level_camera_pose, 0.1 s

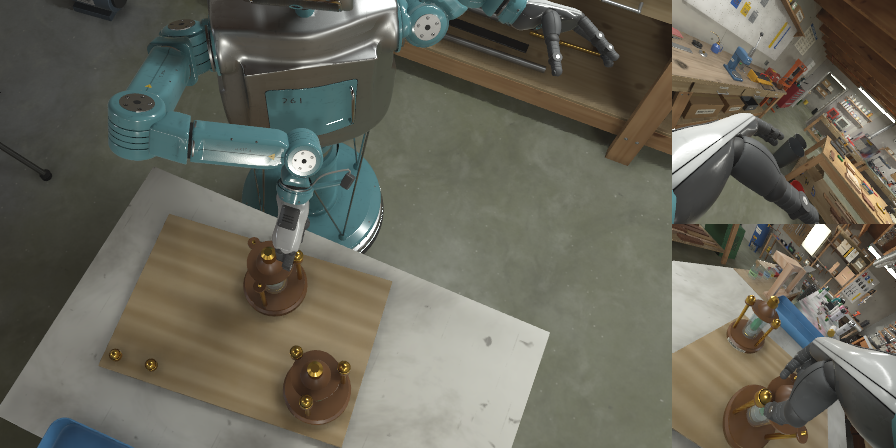R -74 1242 509, 0 100 0, -34 0 -94, 26, tips 14 19 124, 15 75 125, 6 45 68. L 410 937 720, 37 15 -92, -89 -23 -40, 96, tips 15 12 123, 21 -106 124, 4 -106 125. Camera 1437, 0 91 42, 100 0 0
R481810377500600500466500406026t500500500i500500500m500500500 L603734430537515408411477460096t500500500i500500500m500500500

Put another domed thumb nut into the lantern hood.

R473802373500600500475500403030t501497500i500503500m500499505 L602734430537515408411477460096
